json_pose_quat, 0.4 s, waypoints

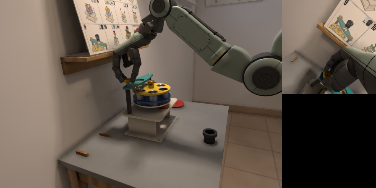R 660 -201 238, 5 -1 -100, 96 -26 5, 18, tips 19 36 148, 31 74 150, 8 73 150, -13 51 68. Camera 500 439 397, 17 -93 -32, -99 -15 -6
{"arm": {"position": [0.660, -0.201, 0.238], "rotation": [0.021, 0.793, 0.608, 0.017], "gripper": 0.018, "thumb": [0.019, 0.036, 0.148], "index": [0.031, 0.074, 0.150], "middle": [0.008, 0.073, 0.150], "ring": [-0.013, 0.051, 0.068]}}

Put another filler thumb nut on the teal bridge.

{"arm": {"position": [0.661, -0.201, 0.229], "gripper": 0.004, "thumb": [0.021, 0.054, 0.143], "index": [0.030, 0.065, 0.147], "middle": [0.007, 0.065, 0.146]}}
